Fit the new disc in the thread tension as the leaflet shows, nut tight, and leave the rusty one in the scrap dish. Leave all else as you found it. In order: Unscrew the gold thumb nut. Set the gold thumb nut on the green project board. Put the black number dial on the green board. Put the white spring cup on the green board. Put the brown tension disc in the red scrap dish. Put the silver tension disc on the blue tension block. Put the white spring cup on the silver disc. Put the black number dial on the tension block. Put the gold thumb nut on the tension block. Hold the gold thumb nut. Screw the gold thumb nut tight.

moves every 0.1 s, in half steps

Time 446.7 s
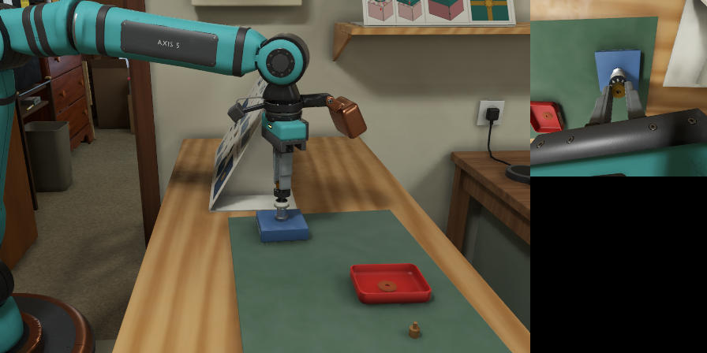C521 R508590467500600500478500597021

R497496501500632500500
R497496501500632500500
R497496501500632500500
R497496501500630500500
R497496501500630500500
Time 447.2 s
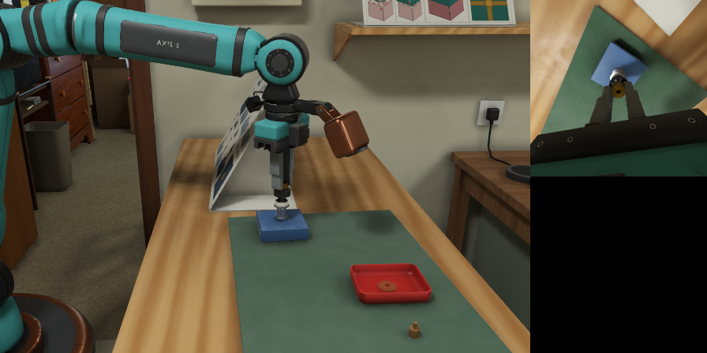C521 R508590467500600500567500574021

R497496501500630500500
R497496501500632500500
R497496501500632500500
R497496501502632501500
R497496501502632501500
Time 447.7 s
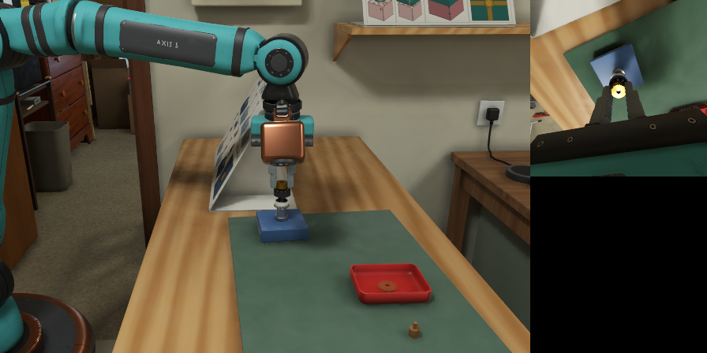C521 R508590467501600500599499487021

R497496501502632501500
R497496501500630500500
R499496502502630501500
R499496502502630501500
R499496502502624501500
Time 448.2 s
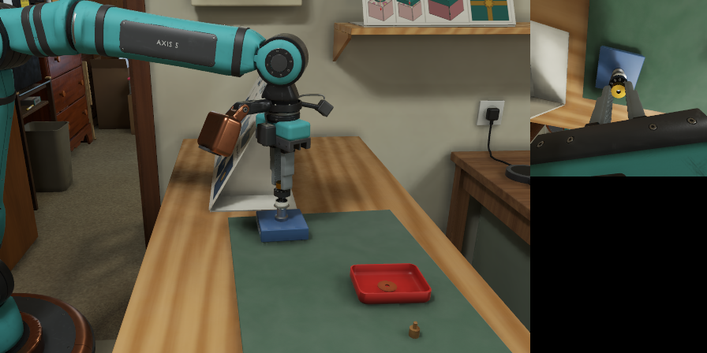C521 R508590467501600500546500411021

R499496502502590501500
hold
hold
hold
R497496501500500500500
hold
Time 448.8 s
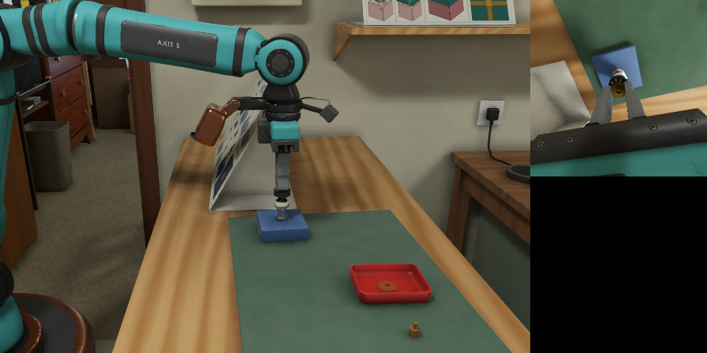C521 R508590467500600500508500400021

hold
R497496501500492500510
R497496501500480500508
R500496500500446500500
R500498500500410500500
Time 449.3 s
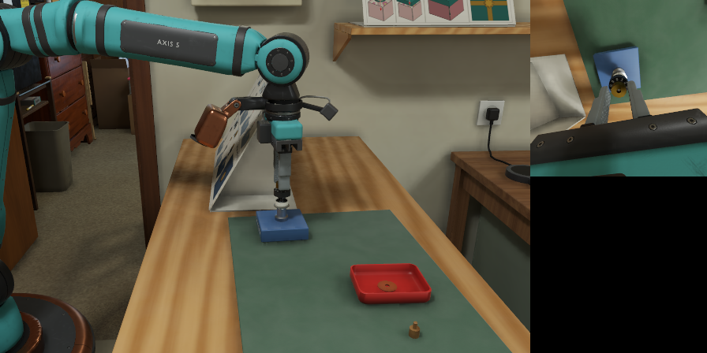C521 R508589467500600500526500403029

R500498500500384500500
R497498501500372500500
R497498501498370499500
R497498501498370499500
R497498501498372499500
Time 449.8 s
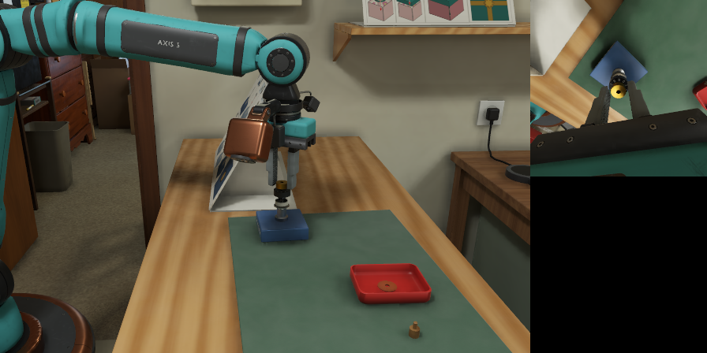C521 R508590467500600500593500462029

R497498501500372500500
R497498501500372500500
R497498501500370500500
R497498501501370498500
R498498499501370498500
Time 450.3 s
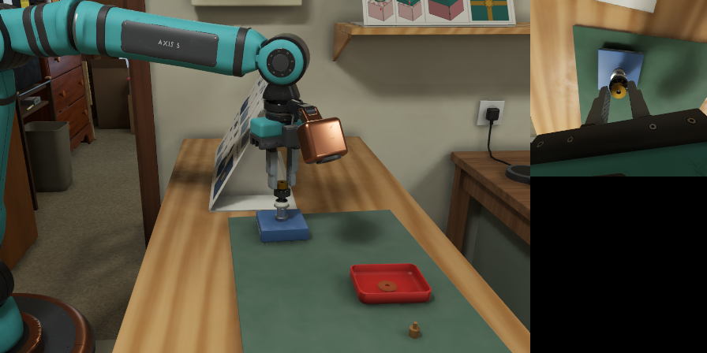C521 R508590468500600500585500553029

R498498499501372498500
R498498499500372500500
R499498502500370500500
R499498502500370500500
R497498501501370498500
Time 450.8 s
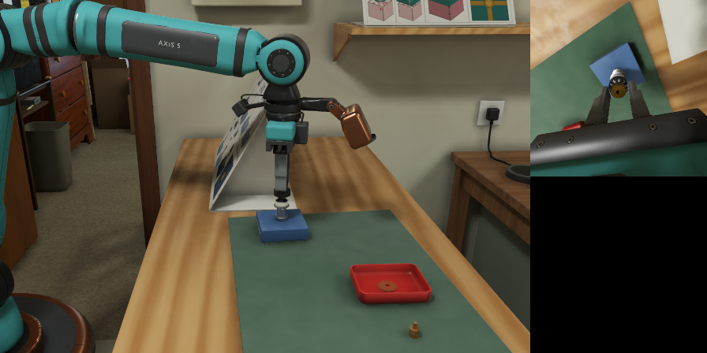C521 R508590468500600500506500600029

R497496501501372498500
R498496499501372498500
R498496499500378500500
R498498499500412500500
hold
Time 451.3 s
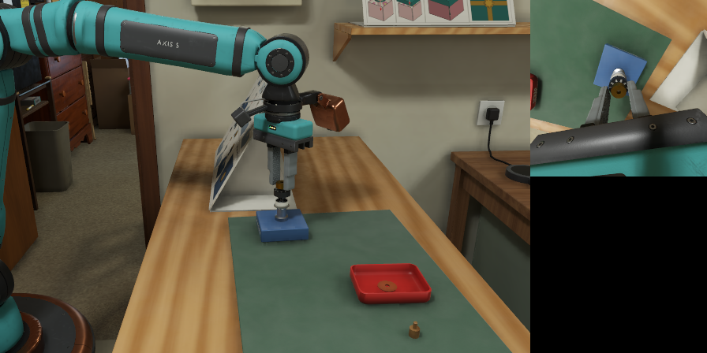C521 R508590467500600500431500572029

hold
R499498502500498500495
hold
R499498502500500500495
R498498499500500500495
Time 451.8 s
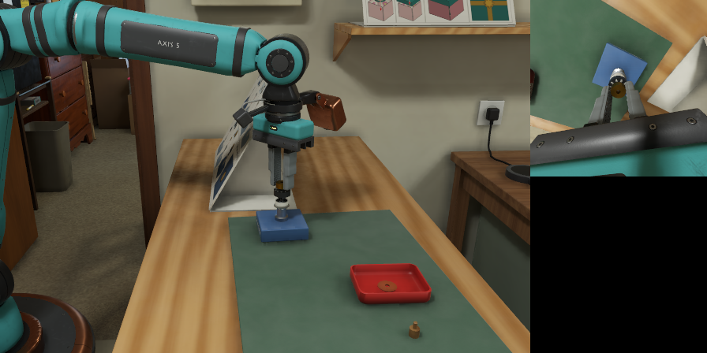C521 R508590467500600500428500570021

hold
R497498501500500500495
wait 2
R497498501500508500500
R497498501500544500500
R497498501500584500500
R497498501500616500505
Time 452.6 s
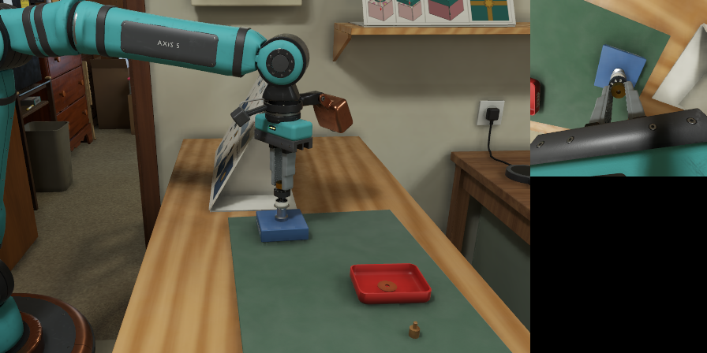C521 R508590467500600500444500583021

R497496501500626500500
R497496501500630500500
R497496501500630500500
R497496501500632500500
R497496501500632500500
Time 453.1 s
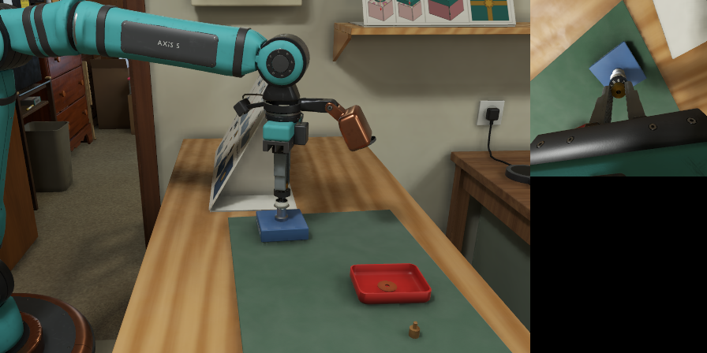C521 R508590467500600500534500594021

R497496501500632500500
R497496501500632500500
R497496501500630500500
R497496501500630500500
R497496501500630500500
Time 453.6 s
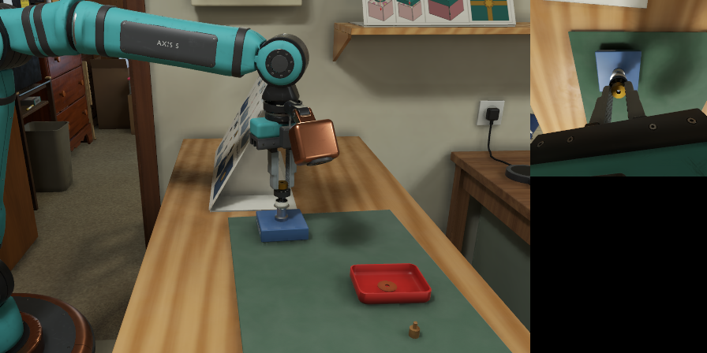C521 R508590467500600500597500526021

R497496501500632500500
R497496501500632500500
R497496501500632500500
R497496501502632501500
R497496501502632501500
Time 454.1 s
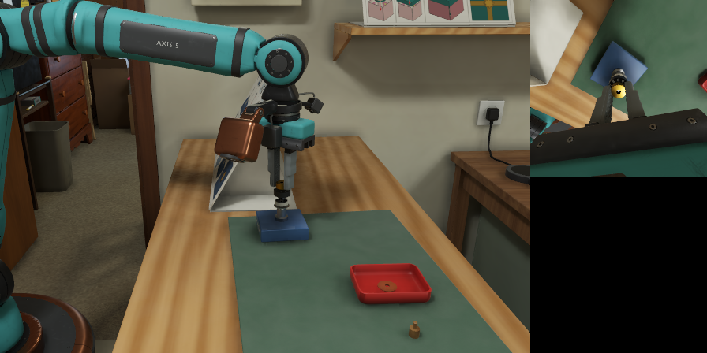C521 R508590467501600500576499435021

R499496502502630501500
R499496502502624501500
R499496502502588501500
hold
R497496501500516500500
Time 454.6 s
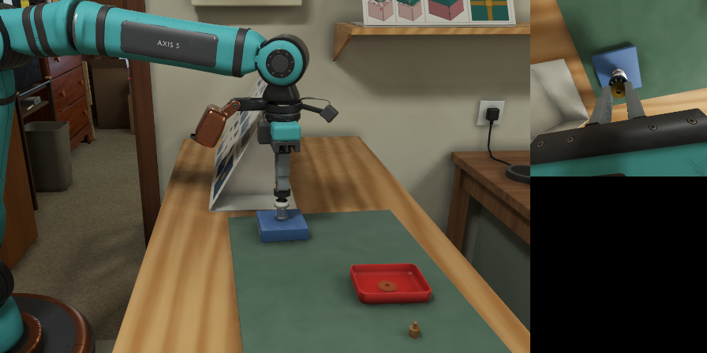C521 R508590467500600500510500401021

hold
hold
hold
R497496501500492500510
R497496501500480500508
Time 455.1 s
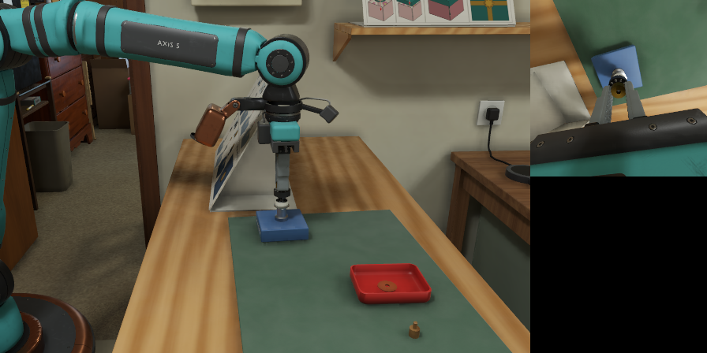C521 R508590467500600500509500400030

R500496500500446500500
R500498500500410500500
R500498500500384500500
R497498501500374500500
R497498501500370500500
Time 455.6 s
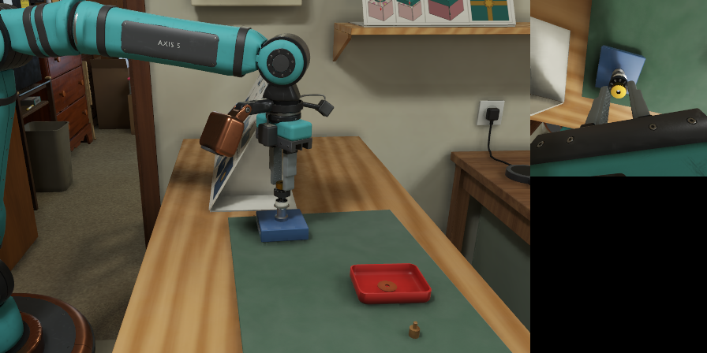C521 R508590467500600500565500424029

R497498501500370500500
R497498501498370499500
R497498501499370497500
R497498501501370498500
R497498501500372500500
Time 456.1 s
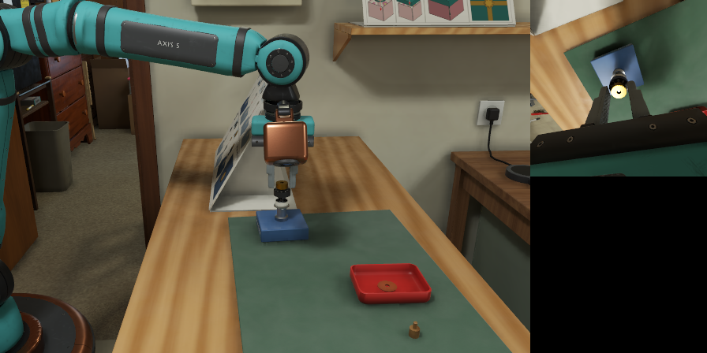C521 R508590467500600500600500509029

R498498499500372500500
R497498501498372499500
R497498501501370498500
R497498501501370498500
R500498500500370500500
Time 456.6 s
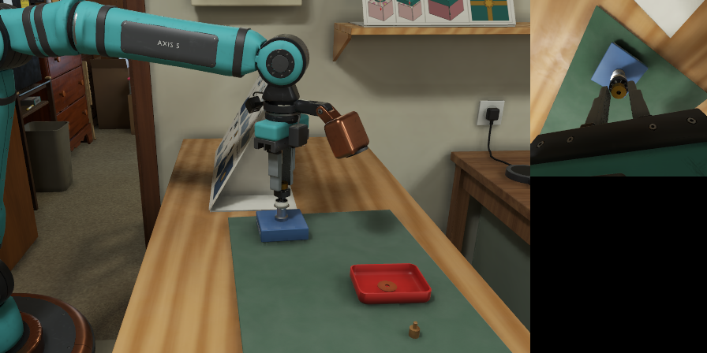C521 R508590467500600500551500586029

R500498500500372500500
R500496500500372500500
R497496501501372498500
R497496501501370498500
R497498501500378500500
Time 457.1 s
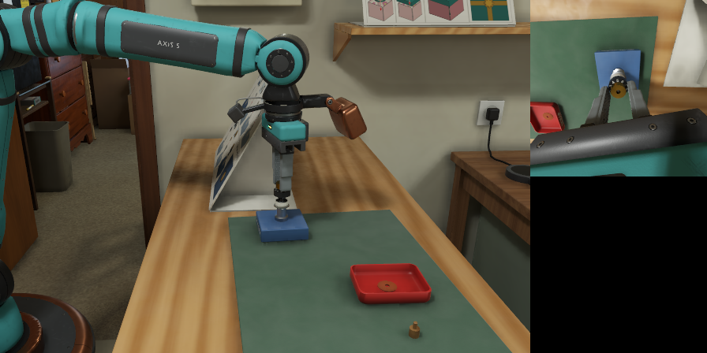C521 R508590468500600500460500592029

R498498499500412500500
hold
hold
R497498501500498500495
hold
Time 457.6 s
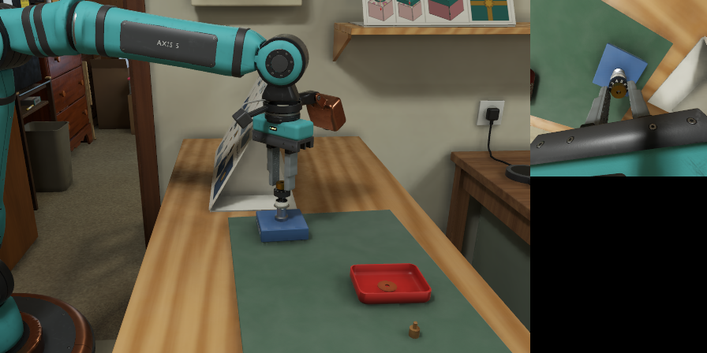C521 R508590467500600500428500570024

R499498502500500500495
hold
R497496501500500500495
hold
R497496501500508500500
R497496501500544500500
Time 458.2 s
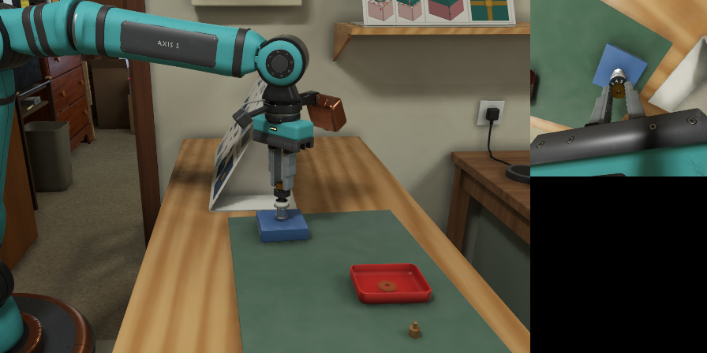C521 R508590467500600500430500572021

R497496501500584500500
R497498501500616500505
R497498501500626500500
R497498501500630500500
R497498501500630500500
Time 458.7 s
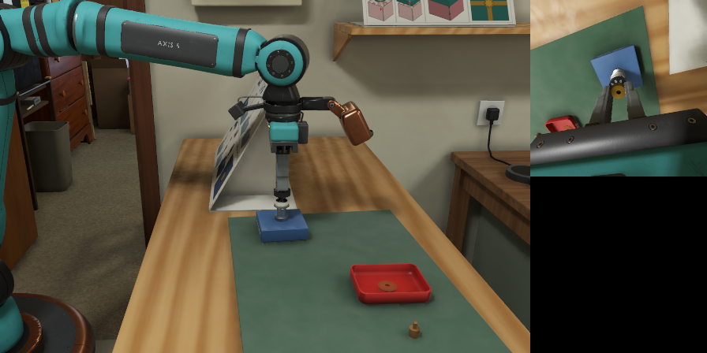C521 R508590467500600500506500600021

R497498501500632500500
R497496501500632500500
R497496501500632500500
R497496501500630500500
R497496501500630500500
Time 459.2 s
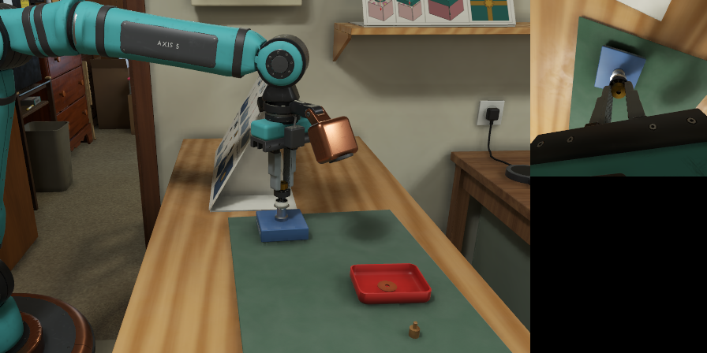C521 R508590467500600500585500552021

R497496501500632500500
R497496501500632500500
R497496501500632500500
R497496501500630500500
R497496501500630500500
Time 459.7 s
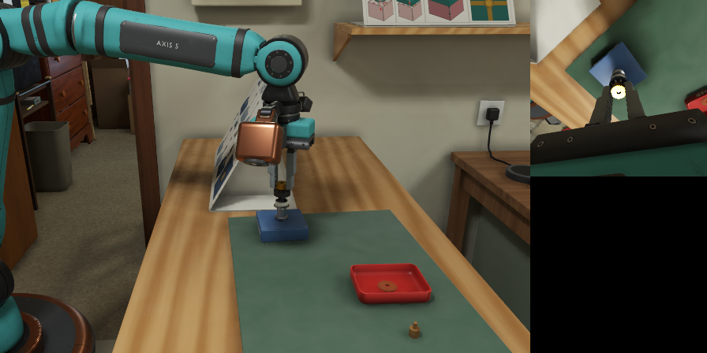C521 R508590467501600500591499460021

R497496501502632501500
R497496501502632501500
R497496501502632501500
R497496501502624501500
R497496501502588501500
